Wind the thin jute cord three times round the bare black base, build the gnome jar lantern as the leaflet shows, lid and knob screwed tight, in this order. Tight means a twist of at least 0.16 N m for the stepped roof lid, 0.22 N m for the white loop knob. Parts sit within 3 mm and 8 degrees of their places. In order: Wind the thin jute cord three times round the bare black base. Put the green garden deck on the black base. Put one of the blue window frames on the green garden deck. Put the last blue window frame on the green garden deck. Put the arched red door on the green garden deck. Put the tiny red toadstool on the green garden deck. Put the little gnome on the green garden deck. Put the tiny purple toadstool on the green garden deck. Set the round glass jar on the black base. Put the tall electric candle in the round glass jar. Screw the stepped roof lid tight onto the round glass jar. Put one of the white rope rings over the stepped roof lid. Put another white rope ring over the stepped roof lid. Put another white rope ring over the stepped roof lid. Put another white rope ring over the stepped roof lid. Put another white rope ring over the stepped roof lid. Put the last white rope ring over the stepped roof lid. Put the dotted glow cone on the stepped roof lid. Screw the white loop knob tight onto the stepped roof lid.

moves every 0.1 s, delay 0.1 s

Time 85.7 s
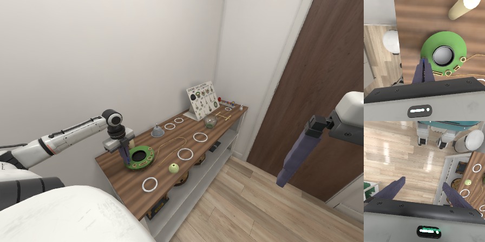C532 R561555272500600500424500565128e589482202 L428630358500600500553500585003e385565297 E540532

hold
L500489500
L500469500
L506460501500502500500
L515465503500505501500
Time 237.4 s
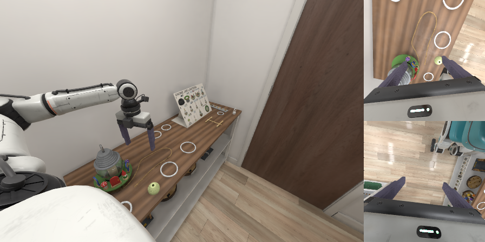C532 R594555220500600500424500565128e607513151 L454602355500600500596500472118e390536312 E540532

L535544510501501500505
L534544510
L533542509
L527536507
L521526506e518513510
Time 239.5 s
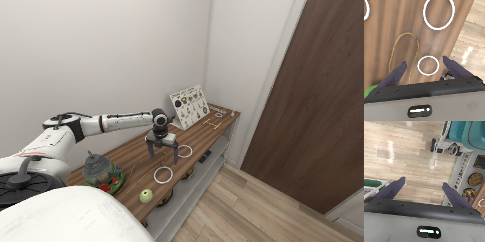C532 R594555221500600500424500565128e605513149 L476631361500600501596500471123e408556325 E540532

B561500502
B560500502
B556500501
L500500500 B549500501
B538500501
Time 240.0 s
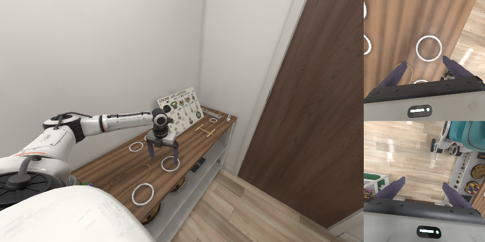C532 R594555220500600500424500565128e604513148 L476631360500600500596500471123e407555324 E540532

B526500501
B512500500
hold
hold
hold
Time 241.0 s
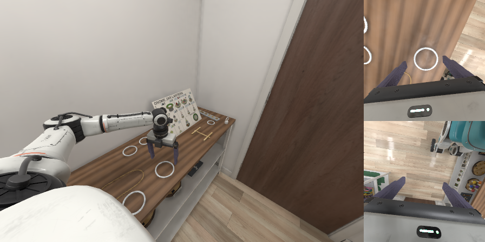C532 R594555221500600500424500565128e607513151 L477631360500600501596500471123e410556327 E540532

L500519490
L500517495
L500511498
hold
hold
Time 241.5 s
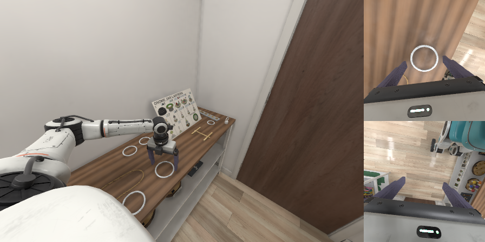C532 R594555220500600500424500565128e606513151 L477639357500600500596500471123e409558326 E540532

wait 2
L500508500
L500515500499500500500
L500516499
L500512500
L500507500
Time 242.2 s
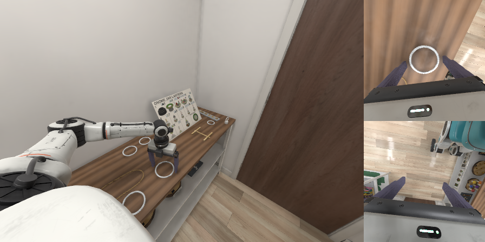C532 R594555220500600500424500565128e606513151 L477644357500600499596500471123e410559326 E540532

hold
hold
L500500500500500500460
L500500500500500500460
L500500500500500500460
L500500500500500500460
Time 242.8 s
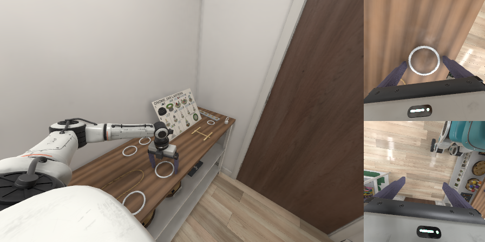C532 R594555220500600500424500565128e606513151 L477645357500600499596500471117e411560326 E540532

L500500500500500500490
L500500500500500500490
L500500500500500500490
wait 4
L497486499500499500500
L493472498500498500500
L482463495500496500500
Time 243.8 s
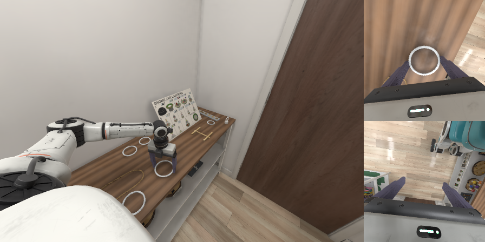C532 R594555220500600500424500565128e606513151 L476641356500600500596500472106e410559326 E540532

L470460492500493500500
L461458490500490500500
L458458489499489500500
L457458488499489500500
L457458488499489501500
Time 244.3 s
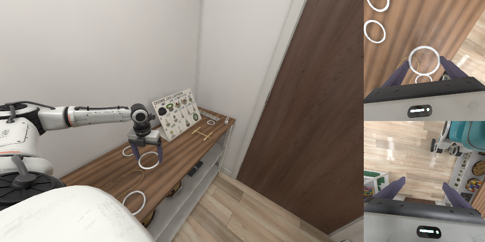C532 R594555220500600500424500565128e607513151 L457619352501600501599499488106e394542316 E540532

L457458488499489501500
L457458488499489500500e480471459
L456458489499489500500
L456458489499489500500
L457459489499489500500
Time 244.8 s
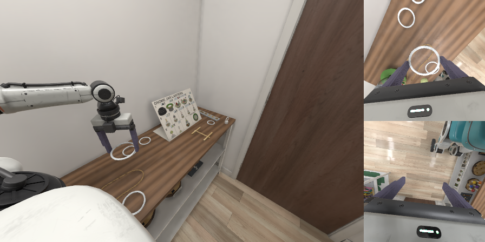C532 R594555220500600500424500565128e607513151 L434596346500600500600499509106e382523294 E540532

L460461489499490501500
L467468491499492501500
L476477494500494501500
L487489497
L496497499
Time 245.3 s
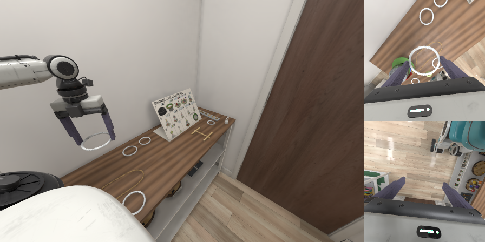C532 R594555221500600500424500565128e607513151 L416579341500600500597500524106e378516277 E540532

hold
hold
B496500500
B487500500
B474500499
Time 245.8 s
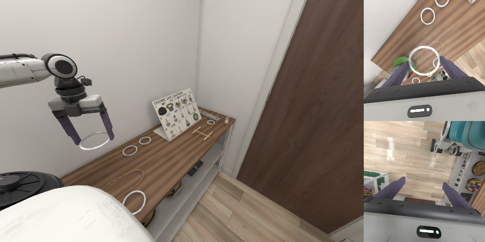C532 R594555220500600500424500565128e607513151 L416579341499600500597501524106e378515276 E540532

B461500499
B450500498
L499499499 B443500498
B439500498
B439500498
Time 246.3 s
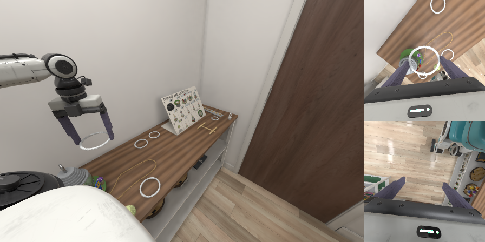C532 R594555220500600500424500565128e609513154 L416579341500600500597500524106e380515279 E540532

B443500498
B450500499
B460500499
B472500499
B485500499
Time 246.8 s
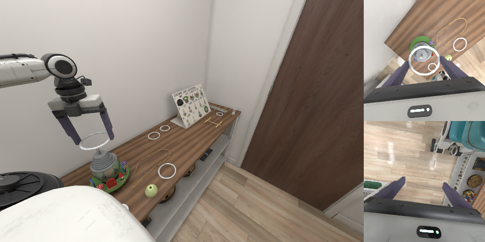C532 R594555221500600500424500565128e608513153 L416578341500600501597500524106e380515278 E540532

L501501501499500500500
hold
L501500501
hold
hold
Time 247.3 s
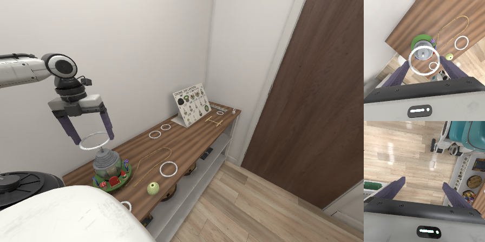C532 R594555220500600500424500565128e606513151 L416579341500600500597500524106e378515276 E540532

hold
hold
L497508505
L495517509
L496525507
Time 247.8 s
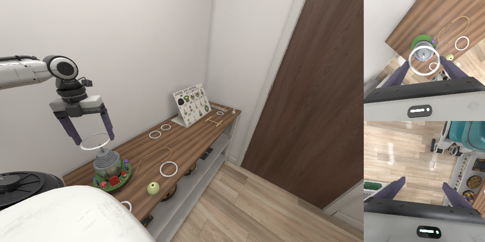C532 R594555221500600500424500565128e606513151 L415581342500600500597500524106e378516277 E540532

L499528503
L500526501501500500500
L500521500
L500512500
hold
